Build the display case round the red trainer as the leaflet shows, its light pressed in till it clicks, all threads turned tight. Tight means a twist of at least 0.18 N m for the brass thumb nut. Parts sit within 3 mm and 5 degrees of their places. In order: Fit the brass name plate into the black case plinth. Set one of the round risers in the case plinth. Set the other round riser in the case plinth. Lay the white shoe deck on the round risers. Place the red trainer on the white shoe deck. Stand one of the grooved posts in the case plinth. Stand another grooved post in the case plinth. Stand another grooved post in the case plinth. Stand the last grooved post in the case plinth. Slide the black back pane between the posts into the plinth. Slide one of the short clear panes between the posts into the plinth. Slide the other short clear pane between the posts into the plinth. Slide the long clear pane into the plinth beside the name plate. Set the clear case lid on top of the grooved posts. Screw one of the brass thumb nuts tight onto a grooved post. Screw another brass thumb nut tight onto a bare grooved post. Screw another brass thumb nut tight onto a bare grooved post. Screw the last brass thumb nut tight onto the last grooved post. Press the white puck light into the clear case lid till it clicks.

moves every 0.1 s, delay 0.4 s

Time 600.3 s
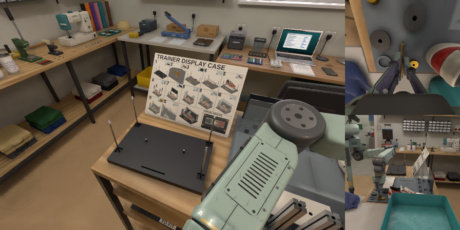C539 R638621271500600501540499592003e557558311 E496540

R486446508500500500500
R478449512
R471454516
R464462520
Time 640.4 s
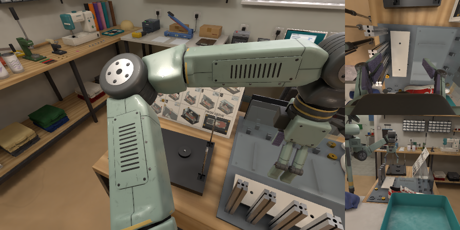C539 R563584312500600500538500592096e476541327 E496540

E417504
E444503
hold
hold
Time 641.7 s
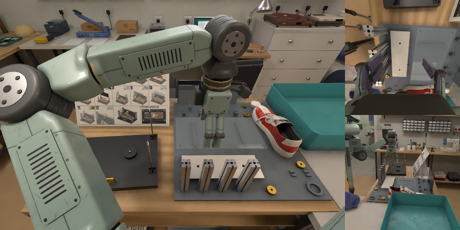C540 R523583332500600500496500600096e437540309 E471541

R530534496
R516538497500501499500
R506536498
R500526500
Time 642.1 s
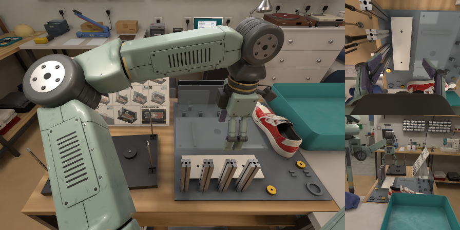C540 R540587330499600500499500600096e452542319 E471541

R499517500
R499507501
R500502500
hold
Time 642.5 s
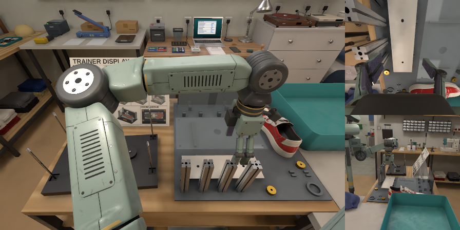C540 R544600329500600500500500600096e455546323 E471541

hold
hold
hold
hold
R497512500500500500460
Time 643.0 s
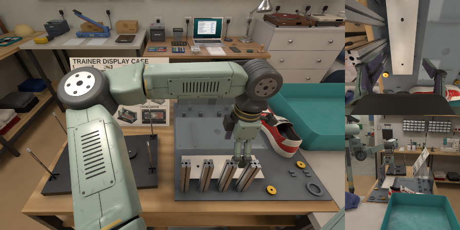C540 R544603329500600500500500600096e454549323 E471541

R494524500
R491533500501499501500
R491535499
R493529499
R495520500
R497514500
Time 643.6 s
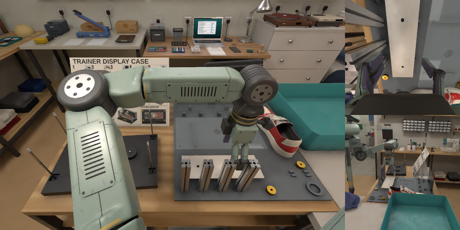C540 R543610329500600500500500600086e452552324 E471541

R499509500
R500505502
R500503505
R500503507
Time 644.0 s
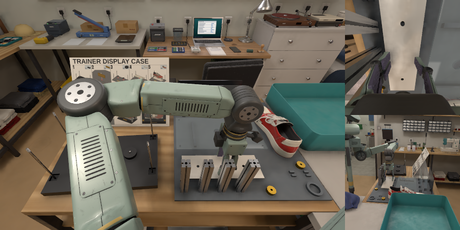C540 R540621329499600500499500600056e450556324 E471541

R499503507
R499503506
R500502506
R500501504
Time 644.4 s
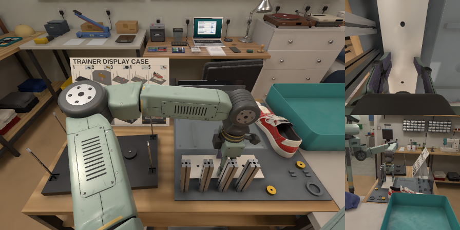C540 R540622330499600500499500600056e450557324 E471541

R500499502500500500539
hold
hold
hold
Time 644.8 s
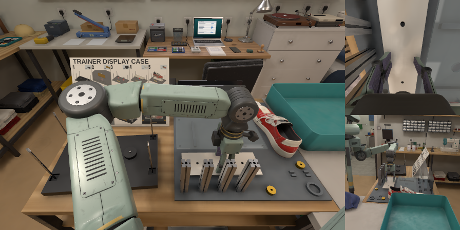C540 R540622333499600500499500600056e450557324 E471541

hold
hold
hold
hold
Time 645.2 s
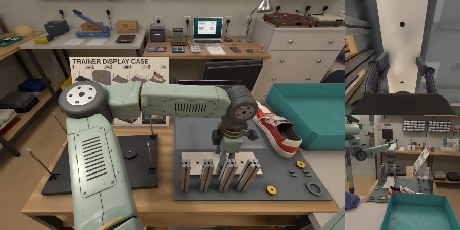C540 R540622333499600500499500600075e450557324 E471541

hold
hold
hold
hold
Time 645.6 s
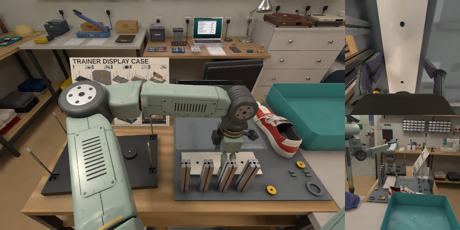C540 R540622333499600500499500600095e450557324 E471541

hold
hold
R500505499
R500510499
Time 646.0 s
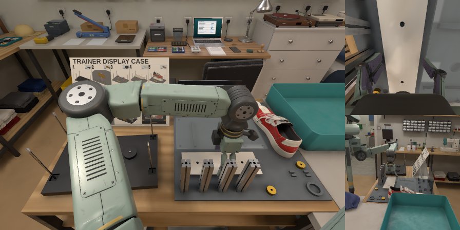C540 R540622333499600500499500600095e450557324 E471541

R500510499
R500507500
R500504500
hold
hold
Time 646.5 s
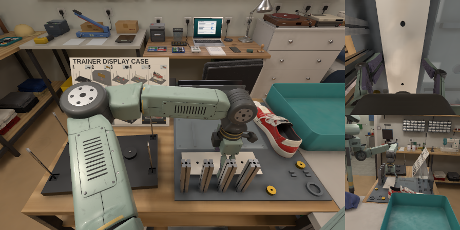C540 R540625333499600500499500600095e450558324 E471541

R500500500500500500487
hold
hold
hold
hold
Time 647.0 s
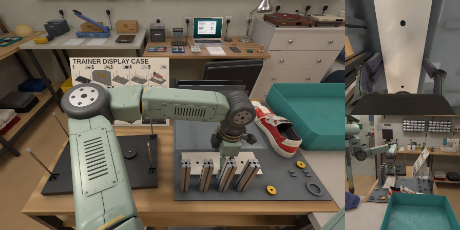C540 R540626333499600500499500600095e450559325 E471541

hold
R500500500500500500490
hold
hold
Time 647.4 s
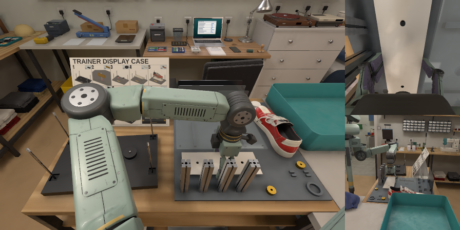C540 R540626333499600500499500600089e450559325 E471541

hold
hold
R500488500
R499474500
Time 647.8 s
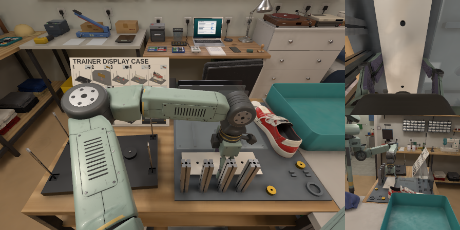C540 R540626333499600500499500600089e450559325 E471541

R497461501
R495453501
R490448501e493480489
R484448501500499500500e489483487
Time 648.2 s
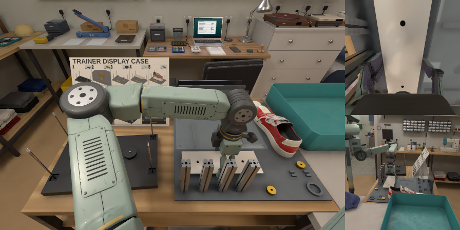C541 R540623332500600500499500600089e450558324 E471541

R476451501
R469454502
R462463503
R456468504500499501500
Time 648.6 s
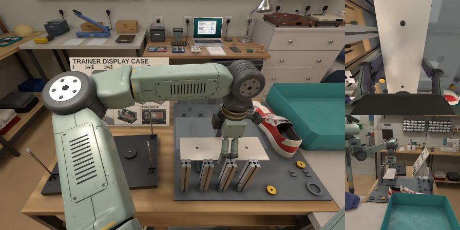C540 R536602333500600500499500600089e448549321 E471541

R451476504
R447482504500499500500
R446490504500499500500e466503465
R444494504500499501500e468498460
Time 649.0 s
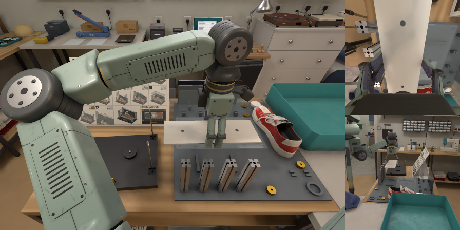C540 R523584334500600501498499600089e439544312 E471541

R445497504500499501500e472500461
R446500504500498501500e475498459
R445501504e478502461
R444502504e481500460
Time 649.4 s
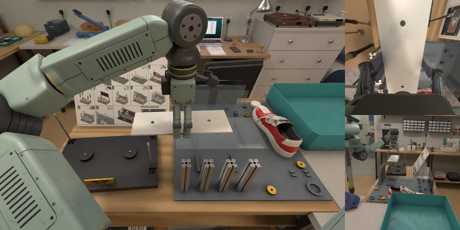C541 R500577335500600501497499600089e425546299 E471541

R445505504500499500500e484500461
R446510504e486504466
R449518504500499500500e490502468
R452525504500499501500e490506471
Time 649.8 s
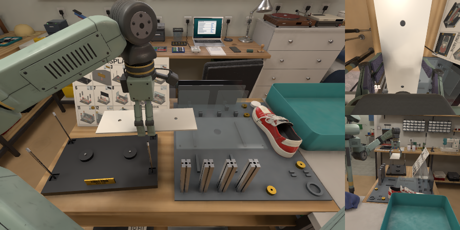C540 R477577337500600501495499600089e414546282 E471541

R459532503500499501500e490516479
R466540503
R473548503
R481549502
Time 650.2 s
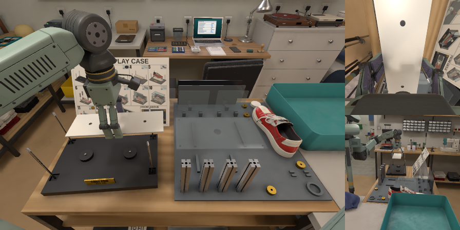C540 R454583338501600500494500600089e407547267 E471541

R489546501
R495539500501499500500
R499527500
R500516500
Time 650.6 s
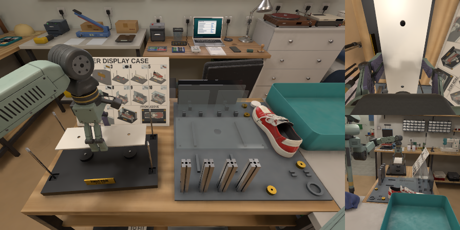C540 R440604339500600500493500600089e402559259 E471541

R500507500
hold
hold
hold
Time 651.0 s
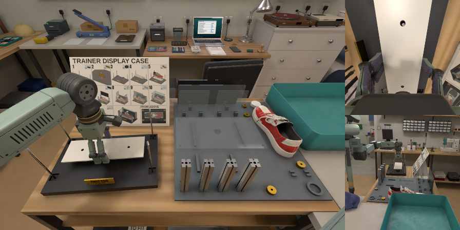C540 R438616339500600500493500600089e401565257 E471541

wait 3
R500503501499500501500
R500507501
R500507501
R500504501
hold
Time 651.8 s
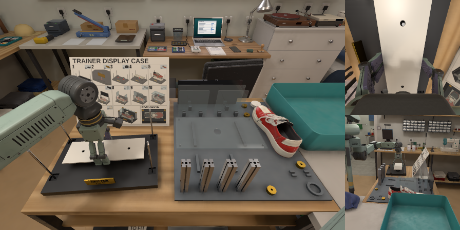C540 R438617339500600500493500600089e401566258 E471541

R500500500
hold
hold
R501500500
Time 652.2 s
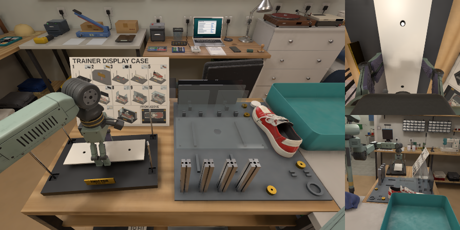C540 R438619340499600500492500600089e401566258 E471541

R501501499
R500503499
R500503499
R500503500
R500504500
hold
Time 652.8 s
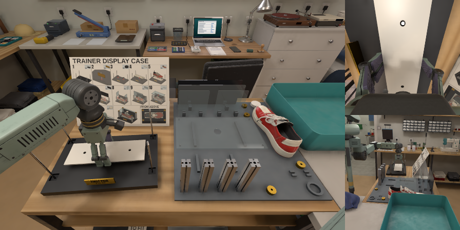C540 R438620339499600500493500600089e401567258 E471541

R500500500
hold
hold
hold
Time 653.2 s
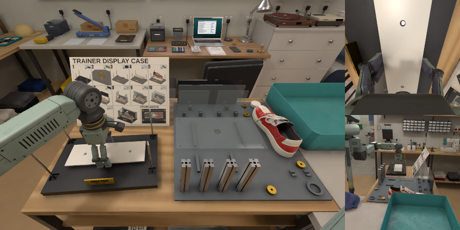C540 R438621340499600500493500600089e401567258 E471541

hold
hold
R500500500500500500511
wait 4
R500492500
R500481500
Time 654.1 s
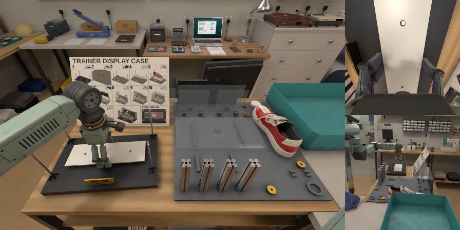C540 R438621340499600500493500600096e401567258 E471541

R501467500
R504456500499499500500
R510450501499498500500
R516450503500496500500
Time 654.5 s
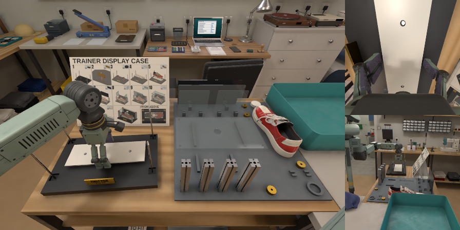C540 R438620339499600500493500600100e401567258 E471541

R523452504500494500500
R532456505500492500490
R540466506500490500500
R547473508500489500500
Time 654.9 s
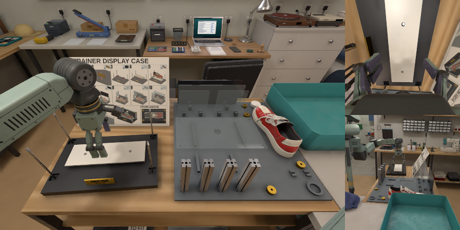C540 R440603340499600499491501600100e403558260 E471541

R551481509500488500500
R552488508500487499500
R555494508500487499500e519493536
R554498509500487500500e521497539
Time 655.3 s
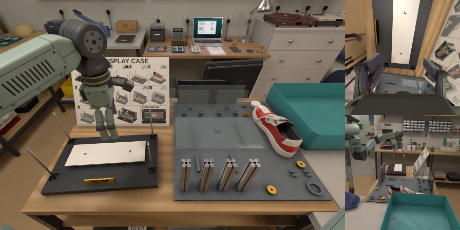C540 R456583342499600500478500597093e410542270 E471541

R555501510500487499500e523502542
R556500509500486499500e526500540
R555500508500486499500e529504541
R555501508500487500500e532503539
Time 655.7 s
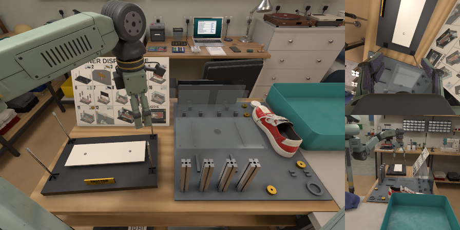C540 R475579346499600500462500593090e417537280 E471541

R554501509500487500500e535501536
R555500509501486500500e538503536
R555500509501486499500e541501532
R554501509500487499500e543496525
